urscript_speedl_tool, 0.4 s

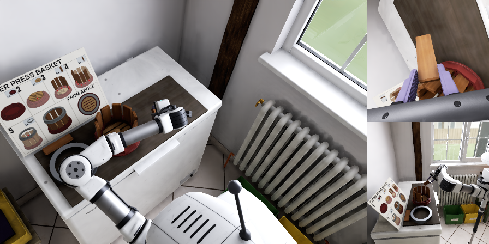R -2 997 735, -32 72 61, 31 69 -65, 37. Base. Camera 1167, 9 82 57, 99 -11 0

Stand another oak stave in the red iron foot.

speedl(in_tool([-0.226, 0.072, -0.118, -0.11, 0.28, 1.62]), a=5)
rq_move(195)
set_base([0.000, 0.000, 0.000])
